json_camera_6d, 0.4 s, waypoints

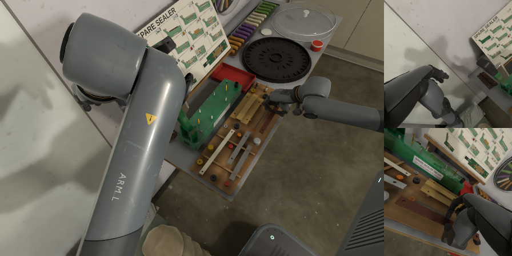R 339 -68 951, 7 55 83, -70 -57 44, 4, tips 17 30 108, 25 59 109, 6 44 68, -13 40 60. L -147 -34 455, 7 56 83, 74 53 -42, 96, tips 17 13 122, 29 -106 123, 6 -107 125, -18 -107 121. Base. Camera 1660, -7 -55 -83
{"right": {"position": [0.339, -0.068, 0.951], "rotation": [-0.712, 0.611, -0.346, -0.698, -0.568, 0.435], "gripper": 0.004, "thumb": [0.017, 0.030, 0.108], "index": [0.025, 0.059, 0.109], "middle": [0.006, 0.044, 0.068], "ring": [-0.013, 0.040, 0.060]}, "left": {"position": [-0.147, -0.034, 0.455], "rotation": [0.666, -0.644, 0.375, 0.742, 0.526, -0.415], "gripper": 0.096, "thumb": [0.017, 0.013, 0.122], "index": [0.029, -0.106, 0.123], "middle": [0.006, -0.107, 0.125], "ring": [-0.018, -0.107, 0.121]}, "base": [0.000, 0.000, 0.000]}

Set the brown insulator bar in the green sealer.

{"right": {"position": [0.267, -0.093, 0.927], "rotation": [-0.712, 0.610, -0.347, -0.698, -0.567, 0.437], "gripper": 0.000, "thumb": [0.018, 0.034, 0.107], "index": [0.025, 0.054, 0.107], "middle": [0.006, 0.044, 0.063], "ring": [-0.013, 0.041, 0.057]}, "left": {"position": [-0.147, -0.034, 0.455], "rotation": [0.667, -0.644, 0.375, 0.742, 0.526, -0.415], "gripper": 0.096, "thumb": [0.017, 0.013, 0.122], "index": [0.029, -0.106, 0.123], "middle": [0.006, -0.107, 0.125], "ring": [-0.018, -0.107, 0.121]}, "base": [0.000, 0.000, 0.000]}
